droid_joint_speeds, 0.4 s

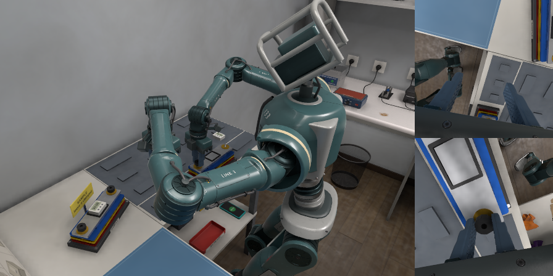R joints 98 14 -107 104 -86 73 -158, 384 2 89, 0 0 -100, -92 40 0, 25. L joints 114 67 -95 120 -73 100 -48, 365 277 250, 0 0 -100, 98 -22 0, 63. Torso joints 422. Base. Camera -73 918 849, 35 -77 -54, -91 -42 2

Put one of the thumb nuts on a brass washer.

[0.08, -0.03, -0.07, 0.00, 0.05, -0.06, 1.97, 0.83, 0.01, -0.01, 0.00, -0.01, 0.01, 0.01, 0.00, 0.42, -0.004, 0.000, 0.000, 0.000]
